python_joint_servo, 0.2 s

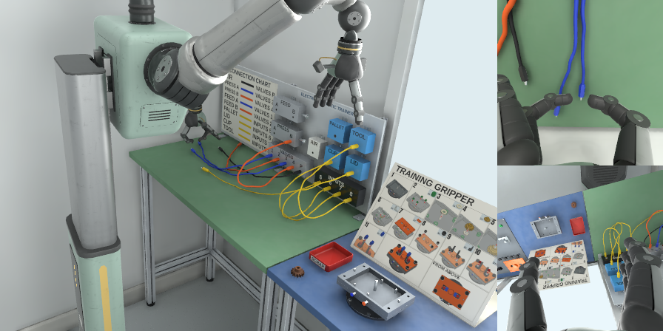R joints 151 44 -136 108 -80 39 50, 478 -310 1337, 0 0 -100, 0 100 0, 126, tips 0 -75 145, 23 74 147, 0 74 147, -23 74 147. L joints 83 73 -119 87 -51 -5 103, 441 549 918, 6 6 -100, -100 2 -6, 21, tips 0 20 129, 23 -102 130, 0 -18 131, -23 -103 129. Torso joints 912. Base. Camera -312 -1207 1707, 46 78 -42, 88 -48 6
right.servo_j([2.633, 0.761, -2.371, 1.885, -1.404, 0.672, 0.879])
right.gripper.move(0.126)
right.move_thumb(0.000, -0.075, 0.145)
right.move_index(0.023, 0.074, 0.147)
right.move_middle(0.000, 0.074, 0.147)
right.move_ring(-0.023, 0.074, 0.147)
left.servo_j([1.446, 1.278, -2.082, 1.521, -0.891, -0.087, 1.799])
left.gripper.move(0.021)
left.move_thumb(0.000, 0.020, 0.129)
left.move_index(0.023, -0.102, 0.130)
left.move_middle(0.000, -0.018, 0.131)
left.move_ring(-0.023, -0.103, 0.129)
torso.move(0.912)
base.move(0.000, 0.000, 0.000)

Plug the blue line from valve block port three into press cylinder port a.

left.servo_j([1.401, 1.256, -2.084, 1.483, -0.848, -0.077, 1.809])
left.gripper.move(0.020)
left.move_thumb(0.000, 0.020, 0.128)
left.move_middle(0.000, -0.018, 0.130)
